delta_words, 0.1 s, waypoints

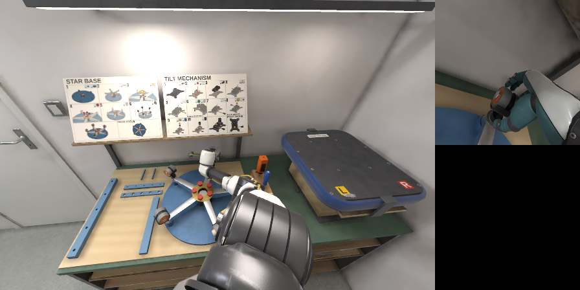R -33 678 735, 7 95 30, 18 -31 93, 74, tips 15 3 124, 24 91 126, 6 91 125, -10 40 63, -22 40 56. Base. Head -65 38. Camera 813, 0 61 79, 100 0 0

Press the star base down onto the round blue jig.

R up 34 near 1 tipaway 0 close 1t500500500i500500500m500500500r500500501l501498503 B500500500 E501500
